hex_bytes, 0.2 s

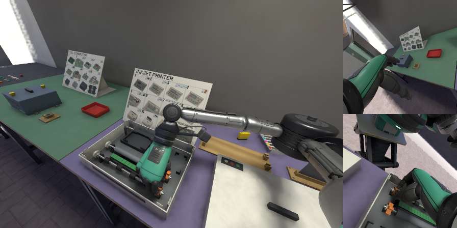R -15 381 177, 2 100 -6, -45 -4 -89, 0, tips 16 37 124, 17 54 125, 6 45 63, -10 43 56, -22 42 51. L -520 65 205, -12 94 32, 32 34 -89, 96, tips 15 12 123, 21 -106 124, 4 -106 125, -13 -107 122, -28 -104 102. Base. Camera 439, 3 56 83, 100 -6 0

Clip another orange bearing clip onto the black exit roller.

800800800800800800FFF8017D980D7FF83A80D800800800800800800800800800800800800800800800000800800800800800800800800800800800800800800800800800800
